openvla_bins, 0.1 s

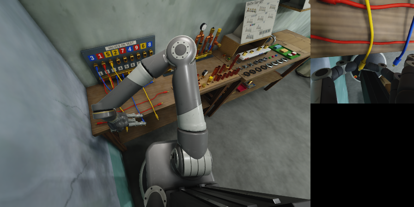R -192 158 737, 15 46 88, 92 -38 4, 27, tips 0 -27 158, 30 123 159, 0 24 160, -30 125 157. Base. Camera 692, 0 -56 -83

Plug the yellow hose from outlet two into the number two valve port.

128 128 130 128 128 128 45 128 128 128 128 128 128 128 128 128 128 128 128 128 128 128
